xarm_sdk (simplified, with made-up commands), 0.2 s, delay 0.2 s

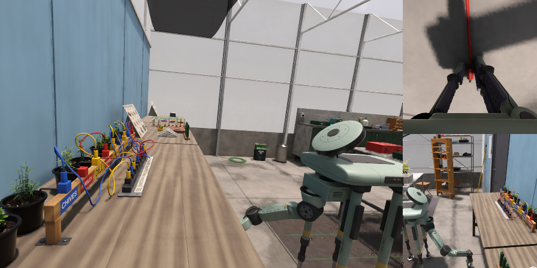R 715 -99 20, -1 2 -100, -94 -34 0, 20. Base. Camera 998 973 1174, -13 -98 -16, -99 12 8
arm.set_servo_cartesian([714.8, -99.0, 19.6, 179.9, 1.5, -70.3])
arm.set_gripper_position(144)
base.move(0.0, 0.0, 0.0)

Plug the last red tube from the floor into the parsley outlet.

arm.set_servo_cartesian([714.8, -99.1, 19.7, 179.9, 1.5, -70.3])
arm.set_gripper_position(3)
base.move(0.2, 0.0, 0.0)
